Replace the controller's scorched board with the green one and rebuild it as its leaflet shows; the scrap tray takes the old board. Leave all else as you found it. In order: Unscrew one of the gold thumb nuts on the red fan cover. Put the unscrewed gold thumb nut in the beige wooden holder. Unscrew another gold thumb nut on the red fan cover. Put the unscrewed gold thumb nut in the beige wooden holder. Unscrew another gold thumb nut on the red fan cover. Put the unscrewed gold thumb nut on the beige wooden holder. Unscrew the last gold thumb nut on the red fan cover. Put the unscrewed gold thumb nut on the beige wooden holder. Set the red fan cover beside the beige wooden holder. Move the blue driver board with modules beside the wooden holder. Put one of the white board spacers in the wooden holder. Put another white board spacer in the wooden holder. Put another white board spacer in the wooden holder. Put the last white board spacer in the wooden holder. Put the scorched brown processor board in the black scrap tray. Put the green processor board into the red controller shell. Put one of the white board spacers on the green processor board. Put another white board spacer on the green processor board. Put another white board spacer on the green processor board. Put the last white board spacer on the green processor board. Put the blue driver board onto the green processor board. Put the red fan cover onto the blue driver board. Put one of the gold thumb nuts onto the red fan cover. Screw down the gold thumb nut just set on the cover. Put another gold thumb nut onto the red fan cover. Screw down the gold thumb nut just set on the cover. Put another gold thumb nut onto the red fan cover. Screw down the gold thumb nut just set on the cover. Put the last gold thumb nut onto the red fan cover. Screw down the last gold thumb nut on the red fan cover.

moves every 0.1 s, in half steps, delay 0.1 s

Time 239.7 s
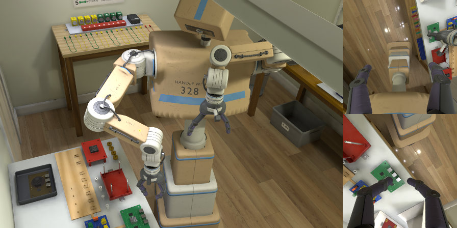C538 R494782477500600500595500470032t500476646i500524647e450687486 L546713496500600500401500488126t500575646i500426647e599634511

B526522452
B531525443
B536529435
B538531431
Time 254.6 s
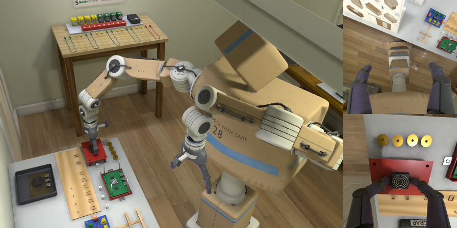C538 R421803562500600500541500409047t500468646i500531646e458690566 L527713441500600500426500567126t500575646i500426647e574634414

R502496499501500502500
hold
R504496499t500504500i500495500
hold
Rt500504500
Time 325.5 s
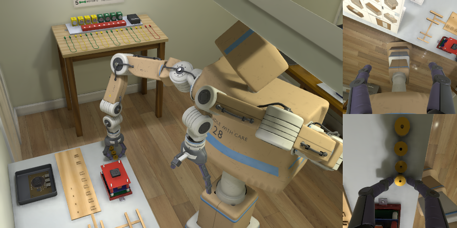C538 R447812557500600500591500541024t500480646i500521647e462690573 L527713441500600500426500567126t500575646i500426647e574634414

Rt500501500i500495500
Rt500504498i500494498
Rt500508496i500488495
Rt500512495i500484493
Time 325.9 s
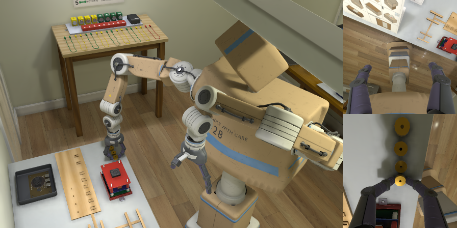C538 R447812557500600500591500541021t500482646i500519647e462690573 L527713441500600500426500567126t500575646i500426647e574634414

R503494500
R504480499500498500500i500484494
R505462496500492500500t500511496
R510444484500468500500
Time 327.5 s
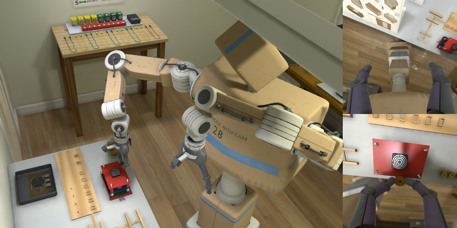C538 R463786516501600500439500579019t500483646i500518646e454687558 L527713441500600500426500567126t500575646i500426647e574634414

R526500445500446500500
R514498474500472500500
R506498492
R503498500497500500500
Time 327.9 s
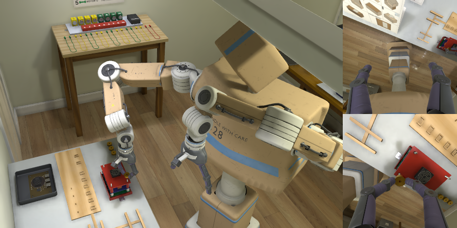C538 R467786506500600501416500555019t500483646i500518646e452689549 L527713441500600500426500567126t500575646i500426647e574634414

R503496500
hold
hold
hold
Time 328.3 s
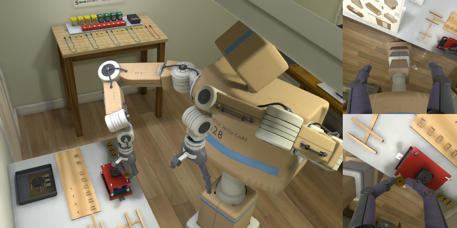C538 R467786506501600500416501555019t500483646i500518646e452689549 L527713441500600500426500567126t500575646i500426647e574634414

R503498500
hold
hold
R503498500501500502500
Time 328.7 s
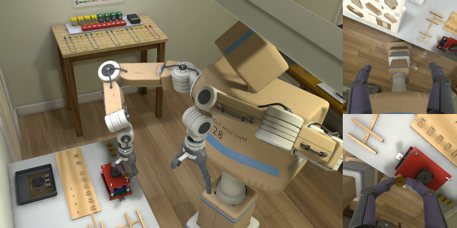C538 R467786506501600500416501555019t500483646i500518646e452689549 L527713441500600500426500567126t500575646i500426647e574634414

hold
R503496500
R503498500
R503502500
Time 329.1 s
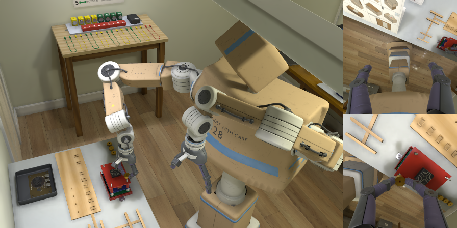C538 R467786506500600500416500555019t500483646i500518646e452689549 L527713441500600500426500567126t500575646i500426647e574634414

R504506499
R506508500
R506508500
R503508500
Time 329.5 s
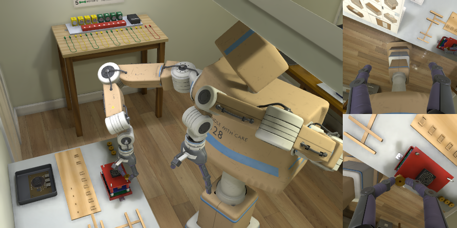C538 R467789506500600500416500555019t500483646i500518646e452691548 L527713441500600500426500567126t500575646i500426647e574634414

R503506500
R503506500
R503508500
R503508500
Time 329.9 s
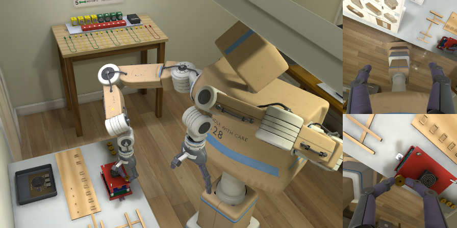C538 R467791506500600500416500555019t500483646i500518646e452692548 L527713441500600500426500567126t500575646i500426647e574634414

R503508500
R503506500
R503504500
R503496500
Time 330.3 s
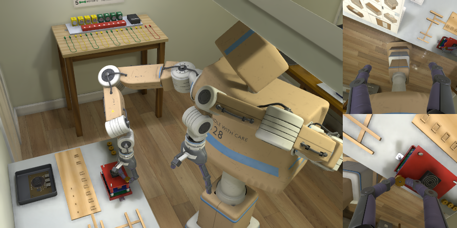C538 R468793506500600500416500555019t500483646i500518646e452693547 L527713441500600500426500567126t500575646i500426647e574634414

hold
hold
hold
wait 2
R502498499500546500500
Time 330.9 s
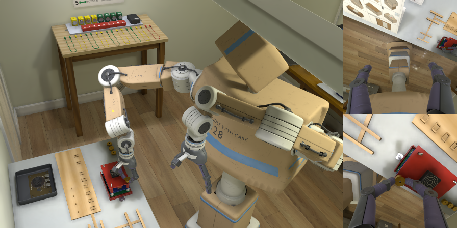C538 R468793506500600500416500555019t500483646i500518646e452693548 L527713441500600500426500567126t500575646i500426647e574634414

R502498499500590500500
R503496500500604500500
R503496500498606501500
R503498500498608501500
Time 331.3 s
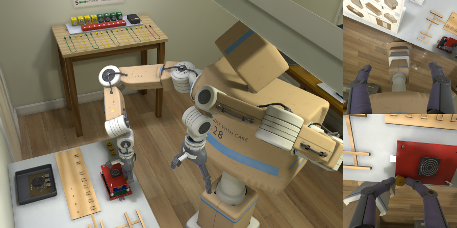C538 R467793506500600500475500597019t500483646i500518646e453694549 L527713441500600500426500567126t500575646i500426647e574634414

R503498500500606500500
R503498500500608500500e500500497
R503498500500606500500
R503498500500608500500
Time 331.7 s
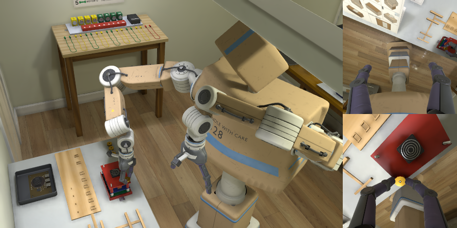C538 R467793506500600499553500585019t500483646i500518646e453694549 L527713441500600500426500567126t500575646i500426647e574634414

R503498500500604500500
R503498500500606500500
R503498500500606500500
R504498499500608500500
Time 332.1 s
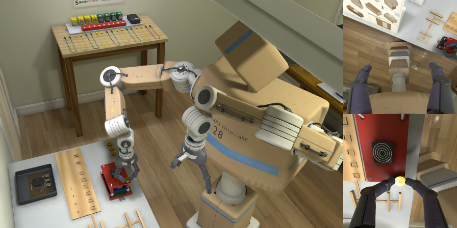C538 R467793506500600499598500521019t500483646i500518646e454696550 L527713441500600500426500567126t500575646i500426647e574634414

R504498499500608500500
R504498499500606500500e499500496
R504498499500608500500
R504498499500608500500
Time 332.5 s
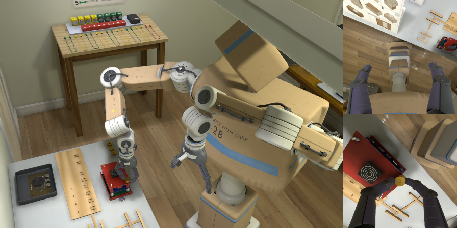C538 R467793506499600500582500443019t500482646i500518646e454696550 L527713441500600500426500567126t500575646i500426647e574634414

R504498499500606500500
R504498499500608500500
R504498499500606500500
R504498499499606498500
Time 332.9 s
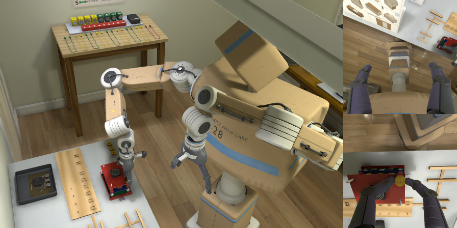C538 R467793506499600501515501401019t500482646i500518646e454698550 L527713441500600500426500567126t500575646i500426647e574634414

R504498499499606498500e500500500
R504498499500608500500
R503498497500606500500
R503498497500606500500
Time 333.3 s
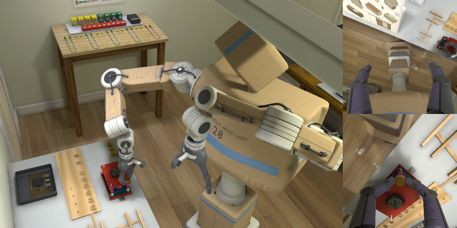C538 R467793506500600501439501421019t500482646i500518646e455699551 L527713441500600500426500567126t500575646i500426647e574634414

R503498497500598500500
R503498497498562501500
hold
hold
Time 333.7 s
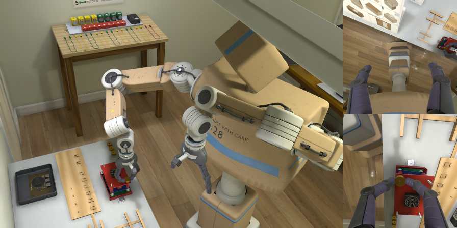C538 R468793506500600500410500457019t500482646i500518646e455699551 L527713441500600500426500567126t500575646i500426647e574634414

hold
R503496500500500500500
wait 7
R503498500500496500500t500508497i500490497
R503498497500486500500t500502499i500497499
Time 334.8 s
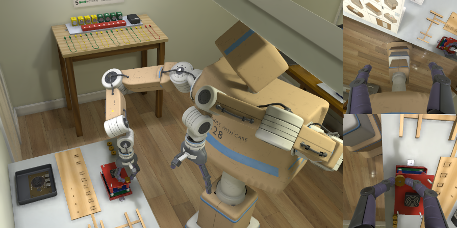C538 R467793506500600500410500457019t500482646i500518646e455699552 L527713441500600500426500567126t500575646i500426647e574634414

R503496497500452500500t500499500i500501500
R502496499500416500500t500497500i500503500
R501498502500400500500t500496500i500504500
R503498500500398500500
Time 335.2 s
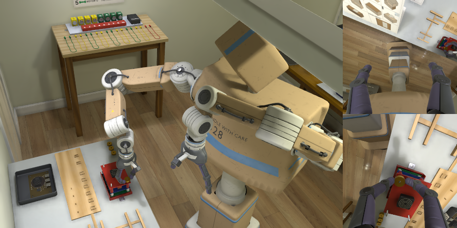C538 R467793506501600500437501422024t500479646i500520646e455699551 L527713441500600500426500567126t500575646i500426647e574634414

R503496500498396501500
R504496502498396501500t500499500
R503496503501394502500e496492495
R503496500501396502500t500499500i500501500
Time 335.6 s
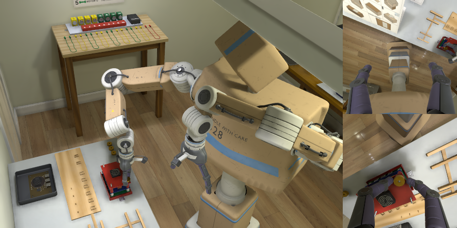C538 R467793506500600500511500401029t500477646i500522646e454698551 L527713441500600500426500567126t500575646i500426647e574634414

R503498500500398500500
R503498500500398500500
R503496500500396500500
R503496500500394500500
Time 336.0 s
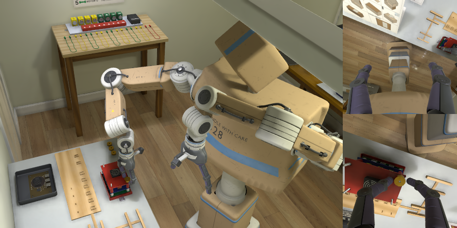C538 R467793506500600500578500438030t500476646i500523646e454698551 L527713441500600500426500567126t500575646i500426647e574634414

R504496502500398500500e496490495
R504496502500396500500
R503496500500396500500
R503496500498396501500
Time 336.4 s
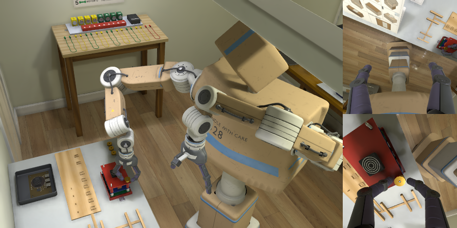C538 R468793506500600500599500512031t500476646i500523646e454696550 L527713441500600500426500567126t500575646i500426647e574634414

R503496500498398501500
R501498502501394502500
R503498500501394502500
R503496500500396500500
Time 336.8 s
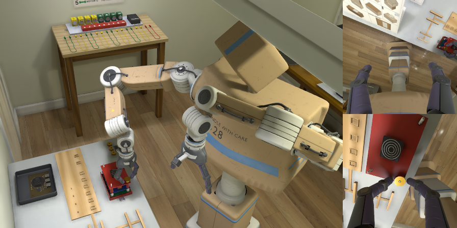C538 R467793506500600500562500578031t500476646i500523646e454696550 L527713441500600500426500567126t500575646i500426647e574634414

R503496500500396500500e496490495
R503496500500398500500
R503496500500396500500
R503496500500396500500
